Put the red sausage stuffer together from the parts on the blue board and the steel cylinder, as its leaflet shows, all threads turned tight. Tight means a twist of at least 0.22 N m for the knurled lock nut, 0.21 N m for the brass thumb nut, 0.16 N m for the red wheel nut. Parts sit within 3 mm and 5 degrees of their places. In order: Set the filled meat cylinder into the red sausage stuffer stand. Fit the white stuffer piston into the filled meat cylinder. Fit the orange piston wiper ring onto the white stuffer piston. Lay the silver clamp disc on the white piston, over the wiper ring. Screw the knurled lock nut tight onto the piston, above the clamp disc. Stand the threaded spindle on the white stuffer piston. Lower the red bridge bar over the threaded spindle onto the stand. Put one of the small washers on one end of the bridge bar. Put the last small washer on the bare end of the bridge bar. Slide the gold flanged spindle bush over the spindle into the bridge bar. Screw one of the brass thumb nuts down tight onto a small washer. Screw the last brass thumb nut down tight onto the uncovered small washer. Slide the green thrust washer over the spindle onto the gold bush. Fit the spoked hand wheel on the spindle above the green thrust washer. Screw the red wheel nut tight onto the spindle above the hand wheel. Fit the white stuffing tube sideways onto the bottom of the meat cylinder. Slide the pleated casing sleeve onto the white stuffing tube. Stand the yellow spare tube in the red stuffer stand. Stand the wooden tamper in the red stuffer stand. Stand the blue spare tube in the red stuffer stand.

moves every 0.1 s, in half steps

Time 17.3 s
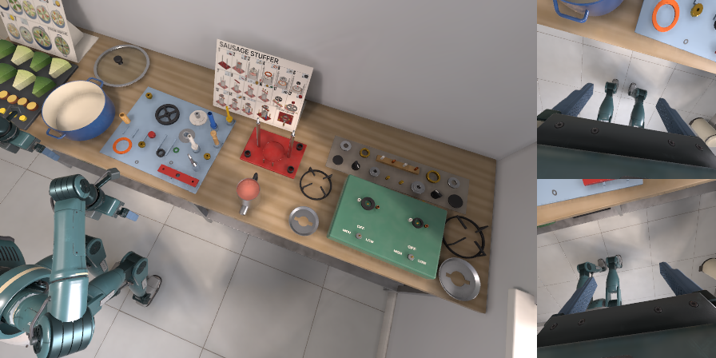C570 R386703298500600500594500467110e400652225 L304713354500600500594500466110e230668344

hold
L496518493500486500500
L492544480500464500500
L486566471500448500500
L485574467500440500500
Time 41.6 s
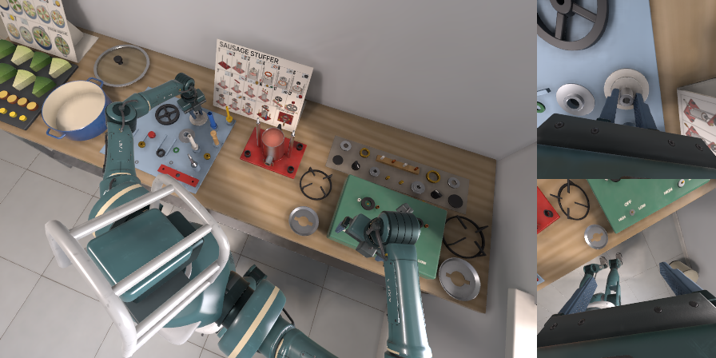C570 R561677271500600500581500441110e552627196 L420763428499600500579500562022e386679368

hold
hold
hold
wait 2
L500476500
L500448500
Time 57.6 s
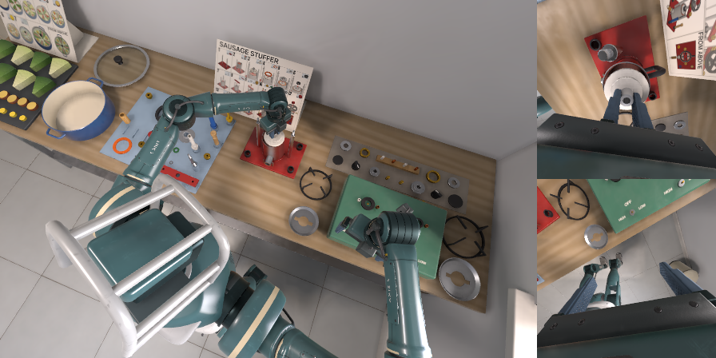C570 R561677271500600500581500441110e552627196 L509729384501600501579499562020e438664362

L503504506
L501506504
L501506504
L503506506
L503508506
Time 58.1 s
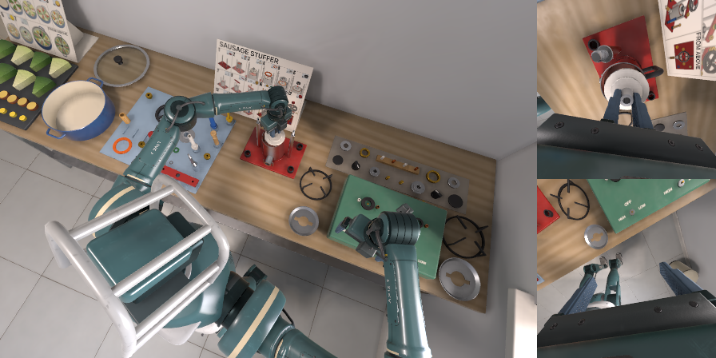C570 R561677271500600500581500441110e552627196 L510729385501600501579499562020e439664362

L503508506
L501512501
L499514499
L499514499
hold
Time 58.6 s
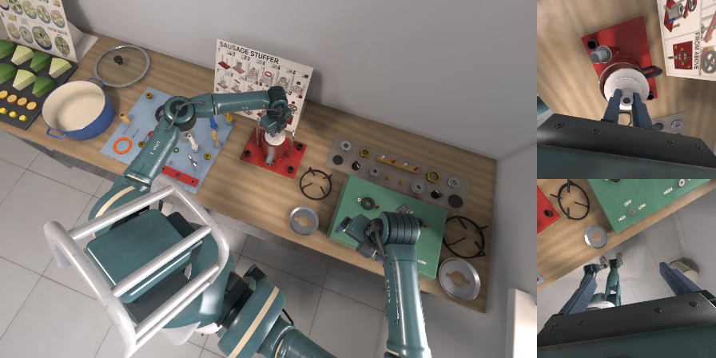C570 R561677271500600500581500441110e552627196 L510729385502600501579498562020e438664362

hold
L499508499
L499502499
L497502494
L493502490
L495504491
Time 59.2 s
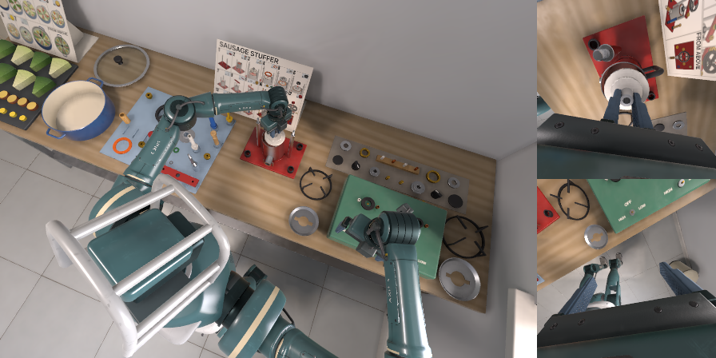C570 R561677271500600500581500441110e552627196 L510729384501600501579499562020e438664362

L499506499
hold
L501506504
L503508506
hold
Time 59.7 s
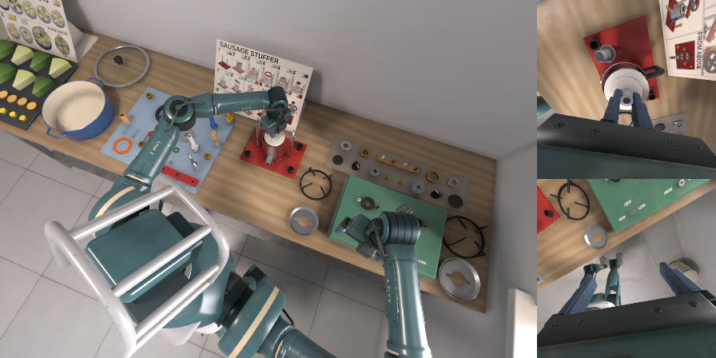C570 R561677271500600500581500441110e552627196 L510729384501600501579499562020e438664362

L501512501
L500514500
hold
hold
hold
R501502501500500500460 L500504500
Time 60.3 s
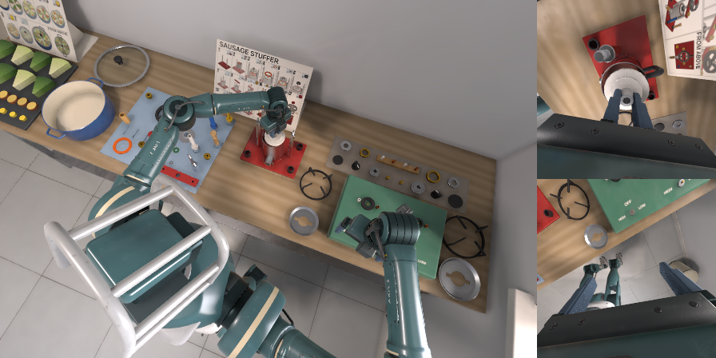C570 R561677271500600500581500441110e552627196 L510729384502600501579498562020e438664362

R501500501500500500460 L499494499
R501500501500500500460 L500484500
R500498500500500500460 L500478500
R500500500500500500460 L500482500
R500500500500500500460
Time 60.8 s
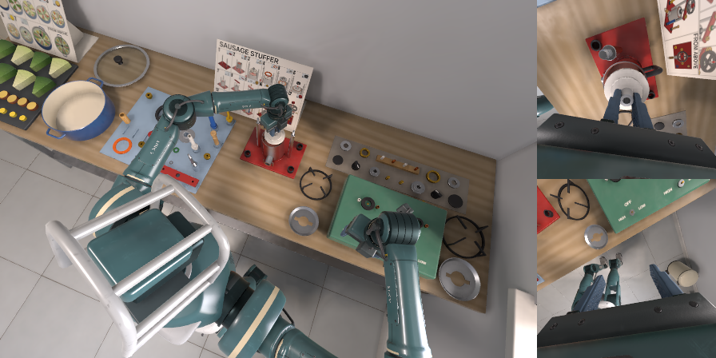C570 R561677271500600500580500441078e552627196 L510726384500600501579499562020e438663362

R500500500500500500460
R500500500500500500460
R500502500500500500460
R500502500500500500460
R500500500500500500463
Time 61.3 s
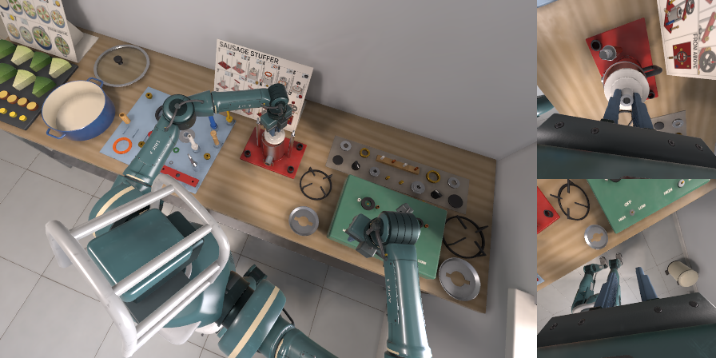C570 R561678271500600500581500441028e552627196 L510726384500600501579499562020e438662362

hold
hold
hold
hold
R501502499501502501500
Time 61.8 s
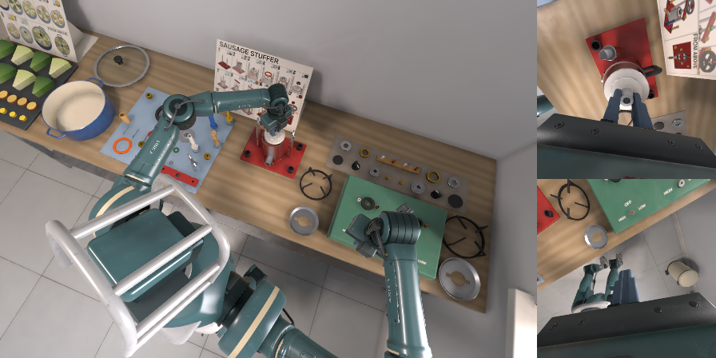C570 R561677271500600500581500441000e552627196 L510726384500600501579499562020e438662362

R507502496503506503500
R511502492506512503500e499508484
R514504489508518506500e498512477
R519508488511522509500e498518472
R523510486514524509500e501524469
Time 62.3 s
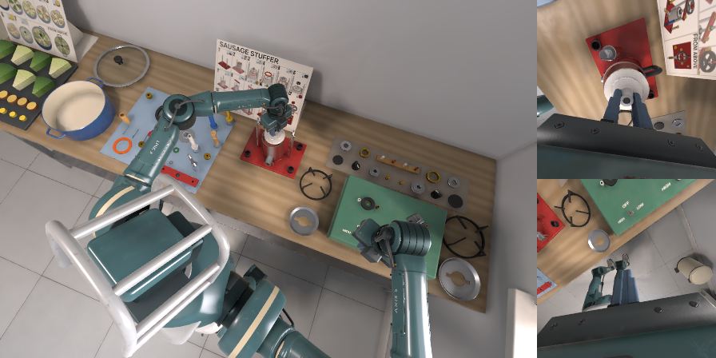C570 R564678269496600506572507431000e552630192 L509726384500600501579499562020e438663362

R524512485515528510500e501530463
R524516485517532514500e502538462
R526520486518536519500e504544463
R527524491519536520500e504548463
R524528496519536523500e506554466
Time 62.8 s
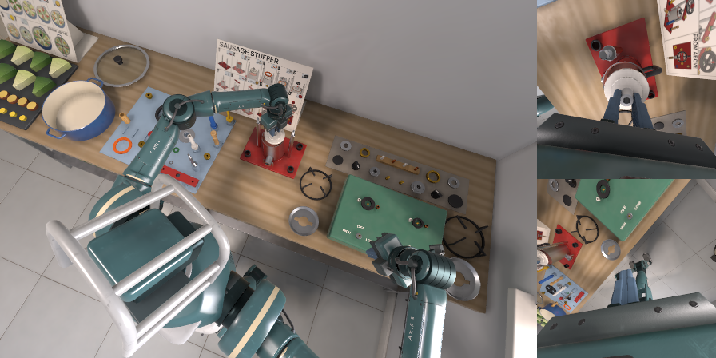C570 R570682266488597522550526417000e553641182 L510726384500600501579499562020e438663362

R521534502521536527500e509564469
R515540510521536530500e512570475
R510542519519534531500e514568486
R504544530518530536500e517570495
R499544540516528537500e521572505 Le500492497
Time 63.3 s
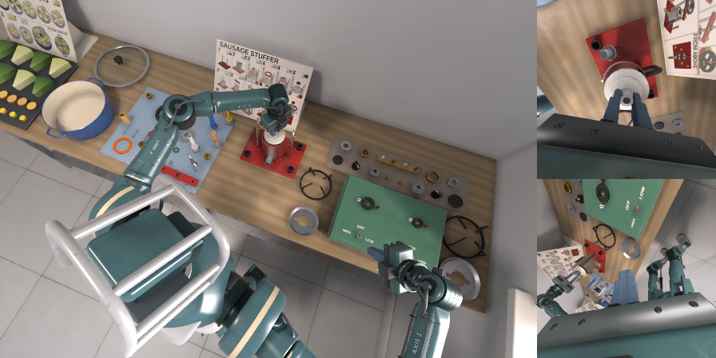C570 R575692268474585546511550414000e556659176 L510726384500600501579499562020e438663362

R492544552513524537500e525574515
R483540563511520537500e525564526
R476538573509518538500e526562536
R469534583505516540500e532564547 L500500500
R463528597501516538500e534554561
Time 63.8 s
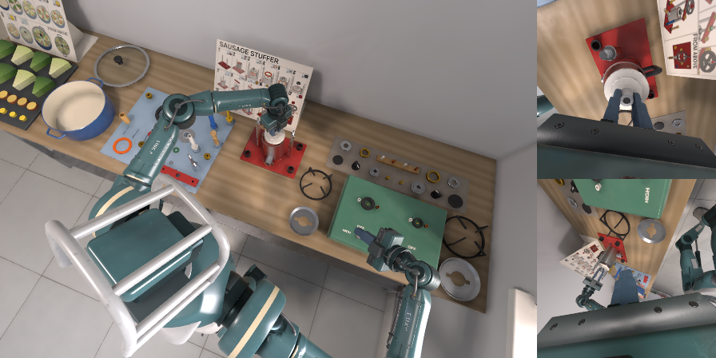C570 R571703284458567561475556421000e564677185 L510726384500600501579499562020e438661362

R460518608498514535500e535538577
R455512615495514535500e534524584
R448508614491512531500e529514588
R444504609488510525500e525502592
R443502602485508520500e520492592
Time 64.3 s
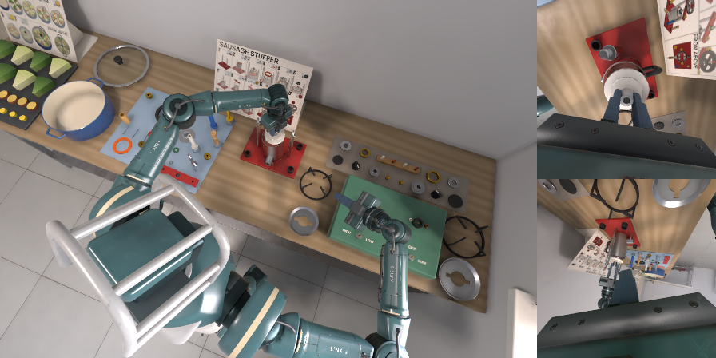C570 R557707316445554564448538423000e572683208 L510726384500600501579499562020e438661362

R443500594484508515500e514482589
R446500585484508510500e508472584
R452498574484508504500e504460576
R456498564484508501500e500456569
R464498554487510498500e495462558
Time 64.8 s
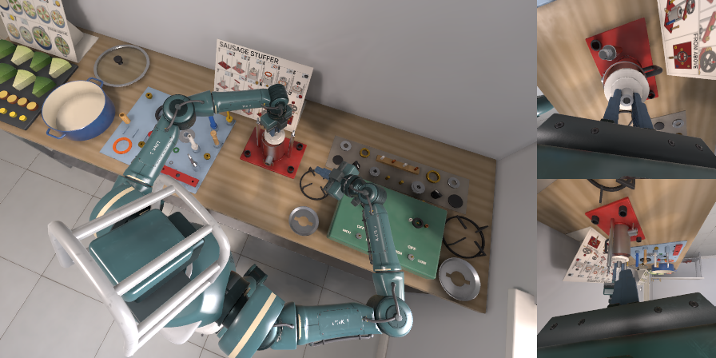C570 R543707338444559559441522422000e574675230 L510726384500600501579499562020e438662362

R469498546489510497500e492458555
R475500538490508496500e491462548
R481498532492506494500e491468537
R487498527493506496500e491472531
R493500518494506497500e493476518
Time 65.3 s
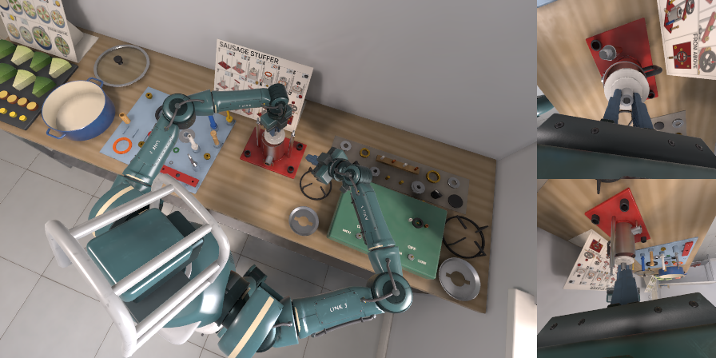C570 R537707348451566557436517425000e572666242 L510726384500600501579499562020e438661362

R494500511e494484514
R497500506
hold
hold
R493532510
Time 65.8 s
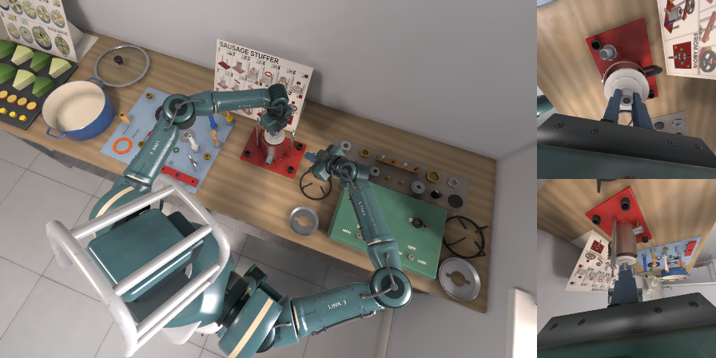C570 R536707349452567557435516426000e571664244 L510726384500600501579499562020e438662362

R484568518
R478594524499500499500
R480598525
R478600526
R477600525
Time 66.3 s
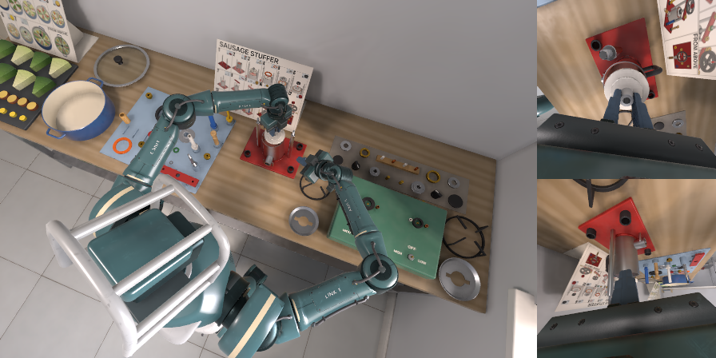C570 R532729356452567557435516426000e569675253 L510726384500600501579499562020e438662362

R474602528
R473598532
R470586538e467548546
R468574539
R471554533
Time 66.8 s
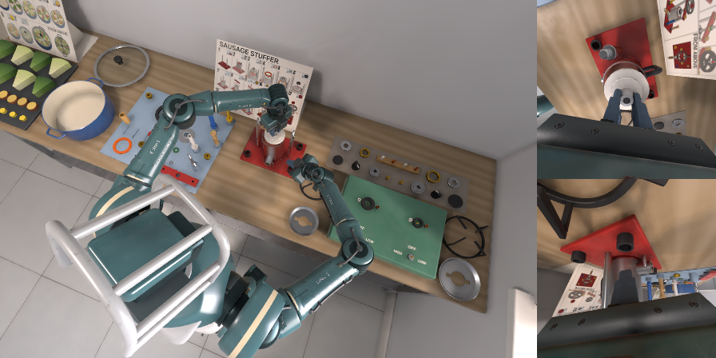C570 R524754365452567556435516426000e561690265 L510726384500600501579499562020e438661362

R477536525501502499500
R488516514
hold
hold
hold
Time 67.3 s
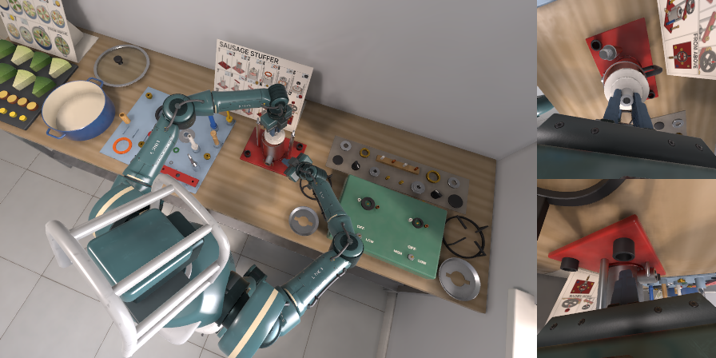C570 R521759368453567557435517426000e558693268 L510726384500600501579499562020e438661362

R494504508
R487510515499498501500
R486512517
R490508513
R493504510
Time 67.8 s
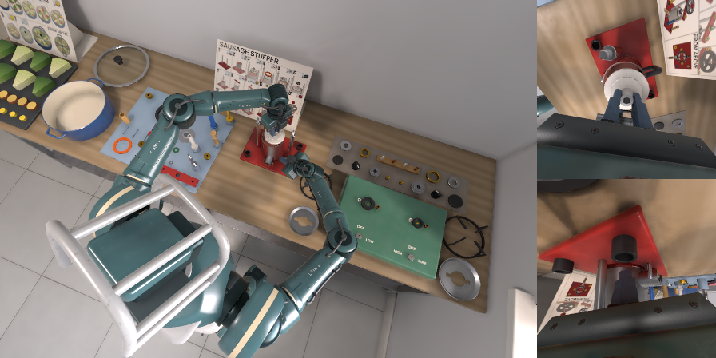C570 R518761371452567556435516425000e555695271 L510726384500600501579499562020e438661362

R493502507
R494500506
R496500504
R497500506
R497500506
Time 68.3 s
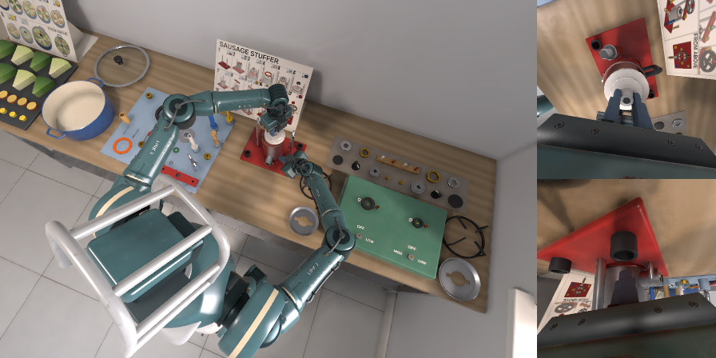C570 R517761372452567556435516425000e553696273 L510726384500600501579499562020e438661362

hold
R496498504
hold
hold
hold
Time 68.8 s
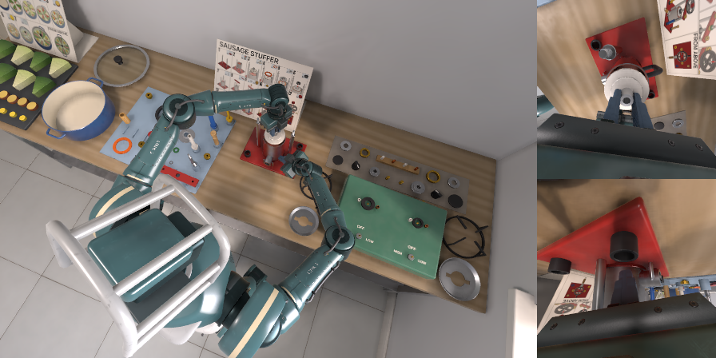C570 R517761373452568556435516426000e553696273 L510726384500600501579499562020e438661362

R506494492
R517488478
R533474462
R540456453499500499540
R543440444497500497540
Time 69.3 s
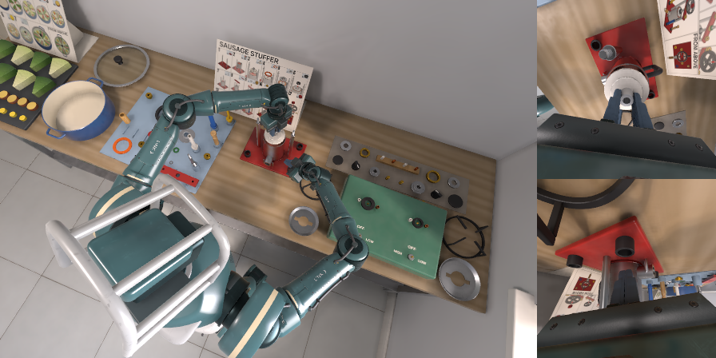C570 R523756366453568556435516426000e560691266 L510726384500600501579499562020e438661362

R541434439496498496540
R537430434493498496540
R532428433490500493540
R527424435489500491540e524422447 Le500500500
R524424435489500491540e518422444
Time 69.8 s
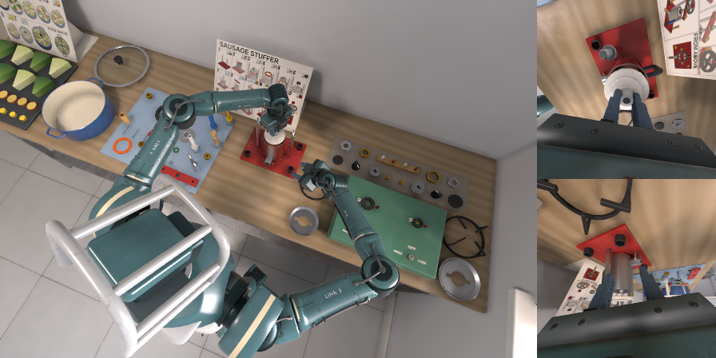C570 R533735347457574552436516425049e570673250 L510726384500600501579499562020e438661362

R524422433486500491540
R524424433486498491540
R524424433487498490540
R524424433487500490539
R524422433487500490500
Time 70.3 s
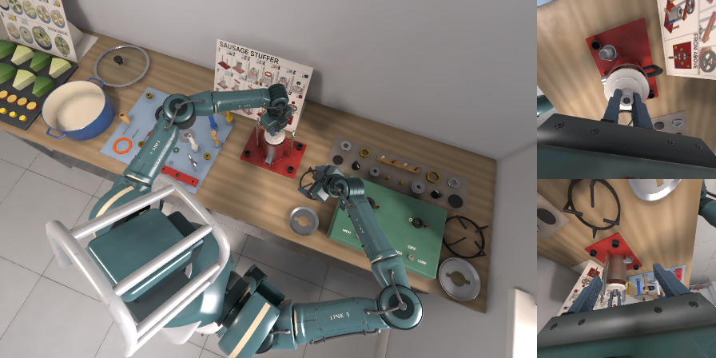C570 R538717331463582544437513423089e572658234 L510726384500600501579499562020e438662362

R522422434487500490500
R522422434487500490500e492462449
R522424434486500491500e490462452
R522430437486498491500e491474459
R521438447489498491500e492482466
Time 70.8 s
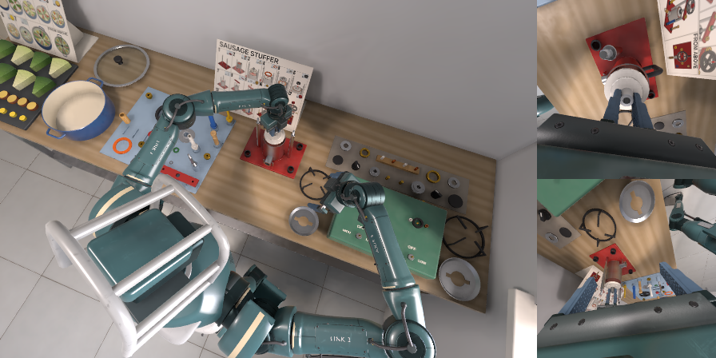C570 R545695312472590534439510422110e570649220 L510726384500600501579499562020e438662362

R512462469
R503486489
hold
hold
L500508500
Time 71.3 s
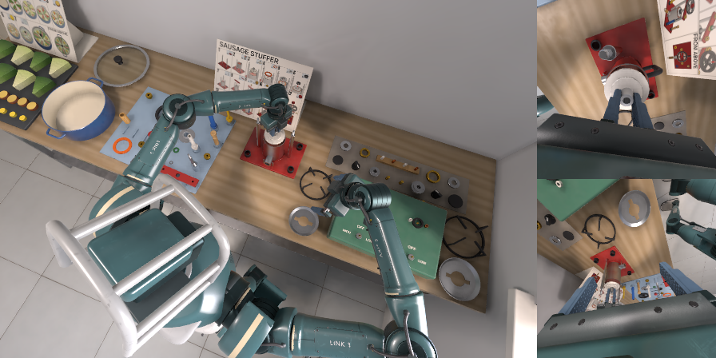C570 R546692309473591532439510421110e570648217 L510726384500600501579499562020e438662362

L501518501
L501520501
L501516501
L499512501
L499508501
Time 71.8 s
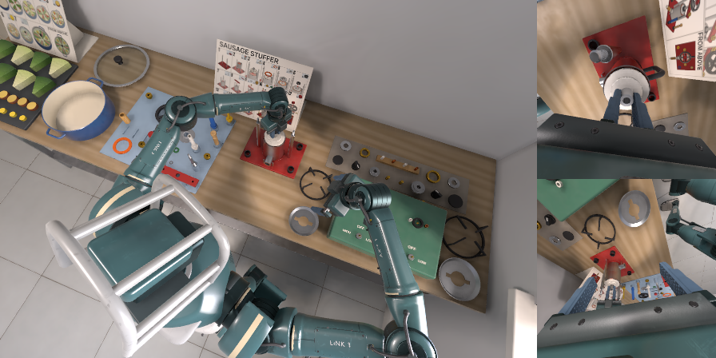C570 R546692309473591532439510421110e570648218 L510730385500600501579499562020e439664362

L497504503
L497504503
L499504501
L500506500
hold
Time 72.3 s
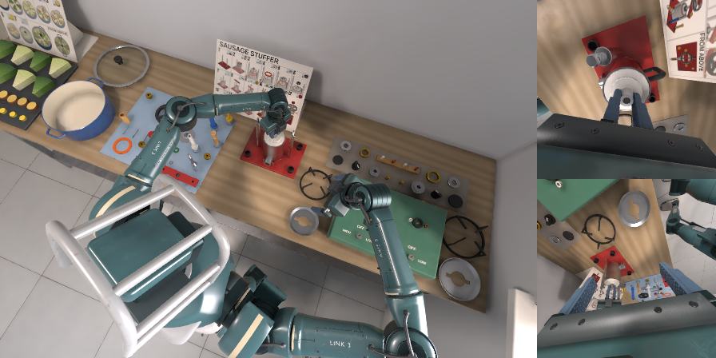C570 R546692309473591532439510421110e570648218 L509732385500600501579499562020e439665362

hold
hold
L501506499
L501514499
L500516500
L500512500
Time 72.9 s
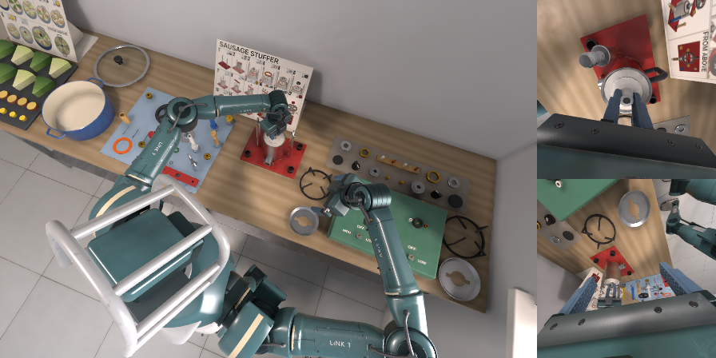C570 R546692309473591532439510421110e570648218 L510734385500600501579499562020e439666362

L500506500
hold
hold
L500504500500500500514
hold
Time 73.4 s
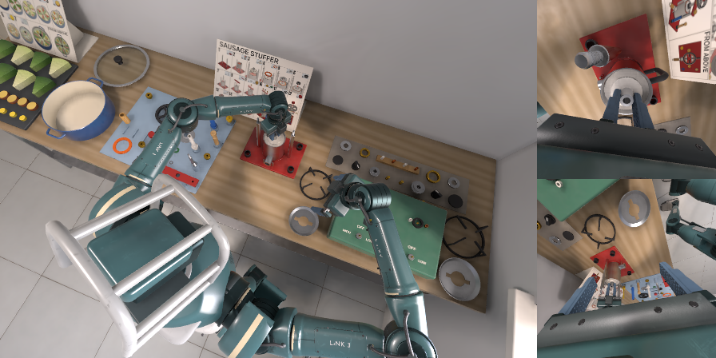C570 R546692309473591532439510421110e570648218 L510735385500600501579500562026e440666362

hold
hold
L500490500
L500476500
L500458500
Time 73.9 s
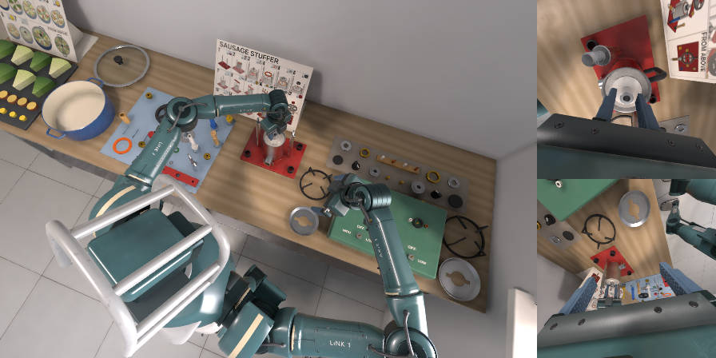C570 R546692309473591532439510421110e570648218 L510733385500600501579499562034e439665362

L499442499
L500426500
L500418500
L500420500
L501426499
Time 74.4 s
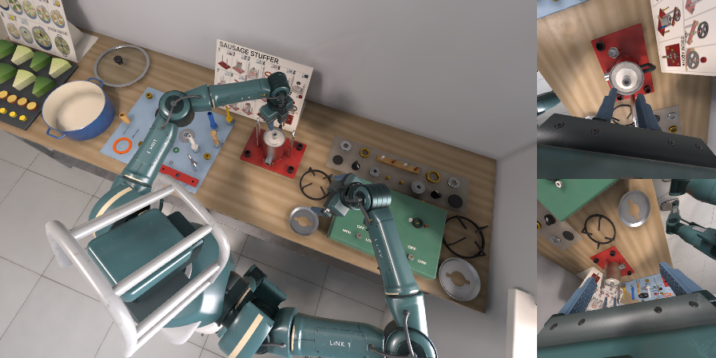C570 R546692309473591532439510421110e570648218 L510712385500600501579499562034e438657361

L501448499
L500478500
L499496501
hold
L500500500
L486488500
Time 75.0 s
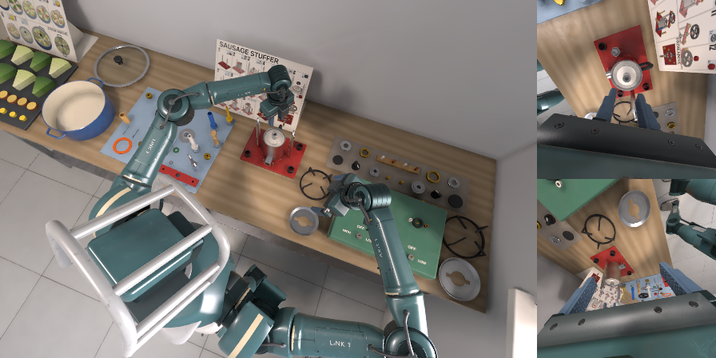C570 R546692309473591532439510421110e570648218 L510707385500600501579499562034e439654360

L465470501500502500500
L433468503
L408490505500504500500
L394512505499504501540e388492525
L390524504499506501540
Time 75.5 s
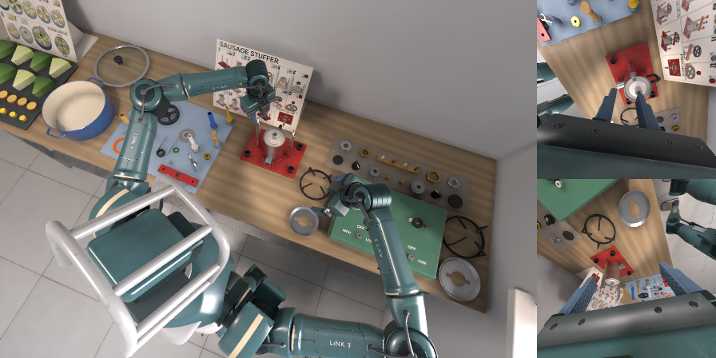C570 R546692309473591532439510421110e570648218 L494703385500600501580499560034e419650365

L391530502499506501540
L391534505499504501540
L392536507499504501540
L392536504499504501537
L392534504500504500500
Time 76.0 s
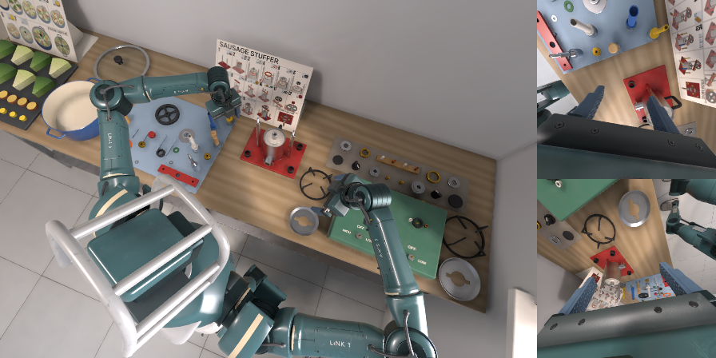C570 R546692309472591532439509421110e570648218 L465711386500600501583500556075e390655366

L394534505500504500500e403524477
L392534504499506501500
L395534504499506501500
L392534504499504501500
L394534505499504501500
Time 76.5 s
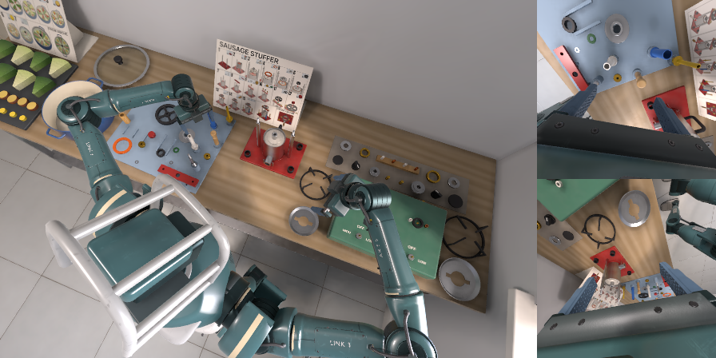C570 R546692309472591532439510421110e570648218 L434721387500600500585500552098e365663358

L392534504500504500500
L392536504500504500500
L392534504499504501500
L394534505500504503500
L394534505501504501500
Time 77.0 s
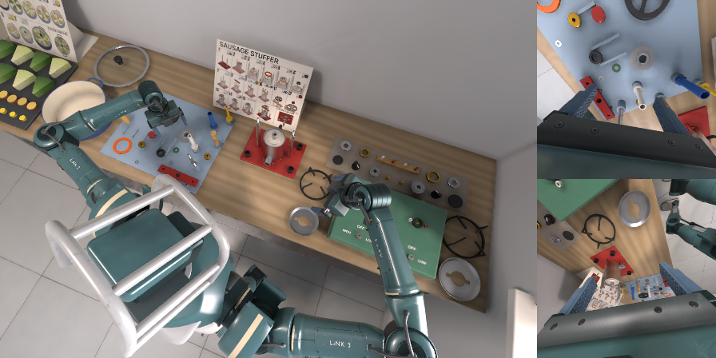C570 R546692309473591532439510421110e570648218 L405731388500600500587500549098e346674343

L394534505500506500500
L392534504e463538438
L394534505500504500500
L394534505500504500500
L392534504500506503500
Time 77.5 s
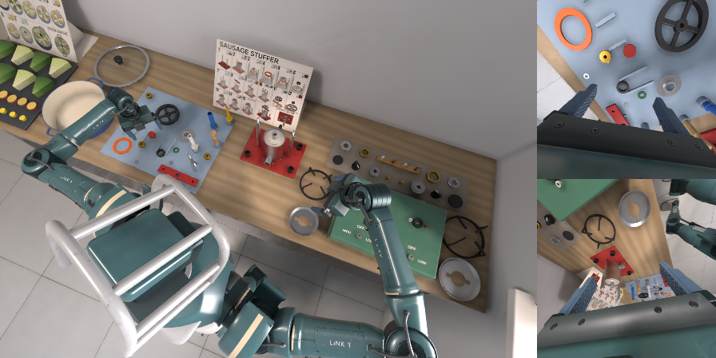C570 R546692309473591532439510421110e570648218 L377740390501600500589499545098e336683327

L395534504
L395536504500504500500e488516464
L395538504500504500500e491516470
L395542504500504500500e493508479
L407544504500504500500e497506489
